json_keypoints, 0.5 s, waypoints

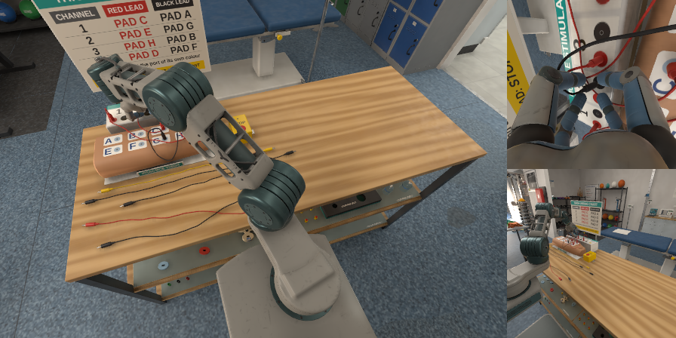R 753 307 954, 53 -1 -85, -60 71 -37, 32, tips 0 -25 157, 26 0 158, 0 26 158, -25 0 158. Base. Head -18 56. Camera 8 141 1526, 53 -17 -83, -31 -95 0
{"arm": {"points": [689.9, 307.6, 1055.6, 768.5, 288.5, 963.2, 737.6, 325.3, 943.9], "thumb": [0.0, -25.0, 156.6], "index": [25.7, 0.0, 157.7], "middle": [0.0, 25.8, 157.6], "ring": [-25.3, 0.0, 157.6]}, "base": [0.0, 0.0, 0.000], "head": [-0.316, 0.974]}

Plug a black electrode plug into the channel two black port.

{"arm": {"points": [689.9, 307.6, 1055.3, 762.5, 295.8, 959.2, 743.8, 318.1, 947.4], "thumb": [0.0, -14.3, 153.7], "index": [9.6, 0.0, 151.9], "middle": [0.0, 9.7, 151.8], "ring": [-9.4, 0.0, 151.8]}, "head": [-0.314, 0.974]}
